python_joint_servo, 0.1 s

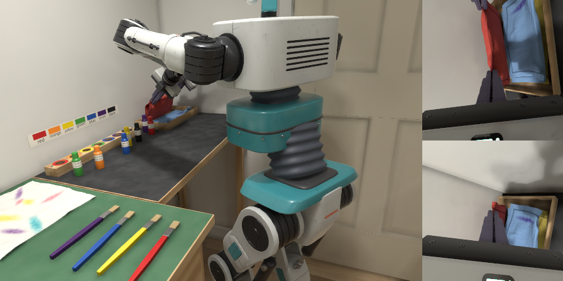R joints 100 9 -124 56 -109 31 -41, 784 -69 117, 76 14 -63, -56 -33 -76, 2. L joints 103 12 -120 82 51 -61 23, 693 84 116, 77 13 -62, -56 -33 -76, 3. Torso joints 311. Base. Camera -541 647 397, 77 -54 -34, -59 -80 -5
right.servo_j([1.738, 0.158, -2.162, 0.983, -1.910, 0.539, -0.720])
right.gripper.move(0.002)
left.servo_j([1.804, 0.207, -2.099, 1.431, 0.882, -1.071, 0.401])
left.gripper.move(0.003)
torso.move(0.311)
base.move(0.000, 0.000, 0.000)

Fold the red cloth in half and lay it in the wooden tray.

right.servo_j([1.746, 0.175, -2.165, 1.023, -1.874, 0.578, -0.755])
right.gripper.move(0.000)
left.servo_j([1.791, 0.208, -2.084, 1.446, 0.913, -1.077, 0.398])
left.gripper.move(0.004)
